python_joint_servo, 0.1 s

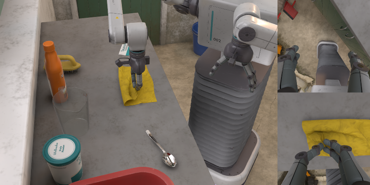R joints -34 134 41 103 -63 72 -5, 526 -232 51, -1 0 -100, -71 -70 1, 0, tips 0 -7 147, 12 7 148, -12 5 147. L joints 114 41 -80 109 -75 104 -19, 437 105 163, 0 0 -100, 0 -100 0, 126, tips 0 75 145, 12 -74 147, -12 -74 147. Torso joints 188. Camera 1332 312 843, -63 -42 -65, -55 83 -1
right.servo_j([-0.595, 2.340, 0.712, 1.803, -1.106, 1.252, -0.081])
right.gripper.move(0.000)
right.move_thumb(0.000, -0.007, 0.147)
right.move_index(0.012, 0.007, 0.148)
right.move_middle(-0.012, 0.005, 0.147)
left.servo_j([1.990, 0.711, -1.391, 1.898, -1.305, 1.815, -0.335])
left.gripper.move(0.126)
left.move_thumb(0.000, 0.075, 0.145)
left.move_index(0.012, -0.074, 0.147)
left.move_middle(-0.012, -0.074, 0.147)
torso.move(0.188)

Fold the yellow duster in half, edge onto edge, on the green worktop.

right.servo_j([-0.589, 2.347, 0.715, 1.800, -1.100, 1.263, -0.083])
right.move_thumb(0.000, -0.002, 0.144)
right.move_index(0.012, 0.001, 0.145)
right.move_middle(-0.012, 0.002, 0.146)
